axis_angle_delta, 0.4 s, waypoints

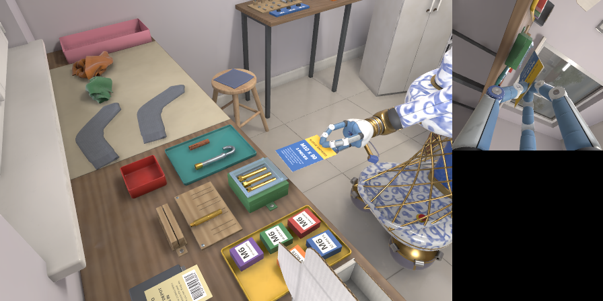R 599 114 72, 99 13 -1, 1 2 100, 0, tips 0 -7 145, 5 4 145, -5 4 146. Base. Camera 996 711 675, -13 -74 -66, -97 25 -8

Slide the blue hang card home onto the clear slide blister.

position: 1.7 0.5 -0.8; rotation: -0.08 0.98 0.17 0.5; gripper: 4.1; thumb: 0.0 2.7 -2.0; index: -3.2 -1.9 -3.4; middle: 3.3 -2.0 -3.3
